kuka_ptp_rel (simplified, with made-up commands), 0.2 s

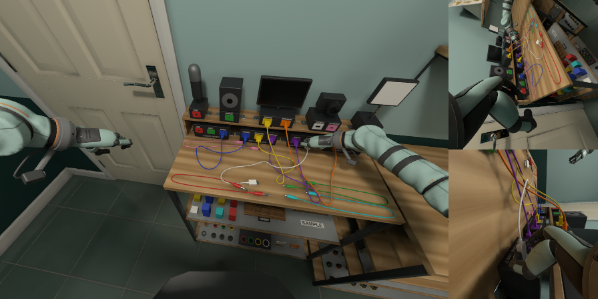R joints 46 61 -43 68 135 -50 -102, 617 -345 856, 63 2 -78, 6 100 7, 4, tips 21 28 89, 15 52 93, 6 37 53. L joints 66 106 -61 131 105 -39 -21, 438 292 1027, 40 16 -90, -37 93 0, 15, tips 14 -20 90, 14 -59 92, 5 -37 62. Torso joints 242. Base. Head 0 41. Camera 141 1 1365, 66 0 -75, 0 -100 0

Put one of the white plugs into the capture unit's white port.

R: PTP_REL {A1 0.53, A2 -0.70, A3 0.17, A4 -1.44, A5 0.45, A6 -1.06, A7 -0.38}
R: GRIP(0.0)
R: SET_thumb({thumb_x -1.1, thumb_y -1.4, thumb_z 1.6})
L: PTP_REL {A1 0.03, A2 -0.06, A3 0.02, A4 0.02, A5 -0.09, A6 -0.07, A7 0.14}
L: GRIP(15.4)
